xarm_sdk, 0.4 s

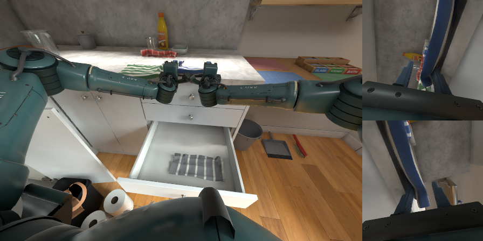R 670 16 951, 100 7 3, -3 -2 100, 42. L 660 161 951, 100 8 3, 3 1 -100, 42. Base. Head 12 42. Camera 111 17 1142, 73 15 -67, 21 -98 0
right.set_servo_cartesian([670.3, 15.6, 951.2, 88.1, -0.7, 94.3])
right.set_gripper_position(325)
left.set_servo_cartesian([659.7, 161.2, 950.9, -88.1, 0.7, -85.2])
left.set_gripper_position(326)
base.move(0.0, 0.0, 0.0)
head.move(12.0, 42.0)

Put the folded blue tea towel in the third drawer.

right.set_servo_cartesian([680.9, 16.7, 952.2, 89.4, -0.6, 94.2])
left.set_servo_cartesian([670.1, 161.6, 950.9, -89.2, 0.3, -85.3])
head.move(12.1, 42.0)
